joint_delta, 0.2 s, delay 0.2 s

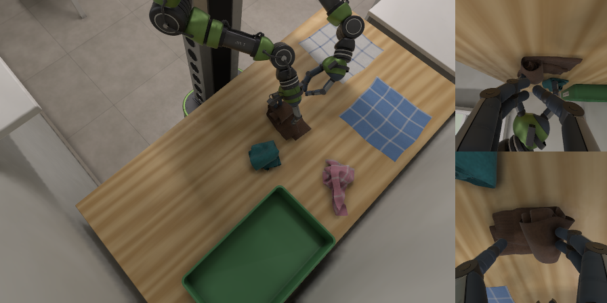R joints -36 -16 94 -43 -51 -113, 388 -87 833, 12 -2 -99, -97 19 -12, 77, tips 0 -48 146, 12 47 147, -12 47 147. L joints -3 -11 83 68 -50 153, 388 16 872, -18 -77 -61, 97 -24 0, 4, tips 0 11 146, 12 -10 147, -12 -10 147. Torso joints 784. Base. Camera 587 -572 1750, -24 23 -94, 68 73 1

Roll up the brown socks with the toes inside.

R503501500503507493502t500498500i500502500m500502500 L498505495500502501501t500501500i500500500m500500500 B500500500
